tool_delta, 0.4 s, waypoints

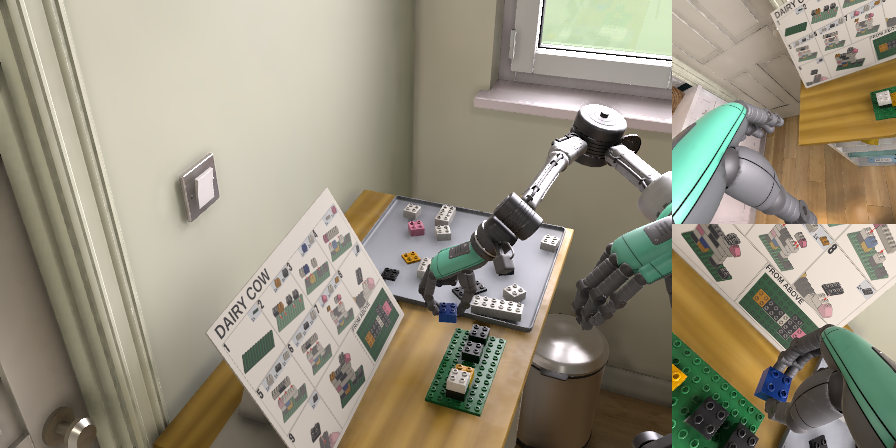R 165 830 993, 0 100 1, -98 0 21, 27, tips 15 25 125, 24 67 126, 7 68 125, -9 40 60, -21 40 54. L 329 562 663, 0 100 0, 100 0 2, 96, tips 15 12 123, 21 -106 124, 4 -106 125, -13 -107 122, -28 -104 102. Base. Camera 909, -2 54 84, 100 5 0

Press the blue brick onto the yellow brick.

R585470506501500520485t501511497i499494499m500495499r500501498l500500498 L500500500500500500500 B500500500
